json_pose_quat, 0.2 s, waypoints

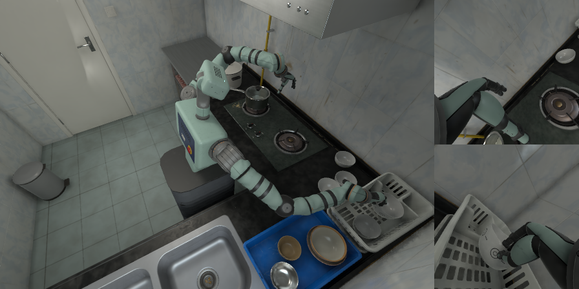R 612 -655 134, 38 -24 -89, 77 -46 45, 0, tips 13 33 104, 18 43 105, 2 42 105. L 530 -25 402, 0 0 -100, -100 0 0, 81, tips 13 10 103, 18 -89 104, 3 -90 105. Base. Camera -180 -696 1061, 25 59 -77, 89 -44 -5
{"right": {"position": [0.612, -0.655, 0.134], "rotation": [0.205, 0.847, 0.478, 0.109], "gripper": 0.000, "thumb": [0.013, 0.033, 0.104], "index": [0.018, 0.043, 0.105], "middle": [0.002, 0.042, 0.105]}, "left": {"position": [0.530, -0.025, 0.402], "rotation": [0.002, -0.707, 0.707, -0.001], "gripper": 0.081, "thumb": [0.013, 0.010, 0.103], "index": [0.018, -0.089, 0.104], "middle": [0.003, -0.090, 0.105]}, "base": [0.000, 0.000, 0.000]}

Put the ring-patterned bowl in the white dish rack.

{"right": {"position": [0.612, -0.655, 0.109], "rotation": [0.231, 0.842, 0.473, 0.119], "thumb": [0.016, 0.055, 0.093], "index": [0.016, 0.026, 0.096], "middle": [0.004, 0.034, 0.100]}, "left": {"rotation": [0.000, -0.707, 0.707, 0.001]}}
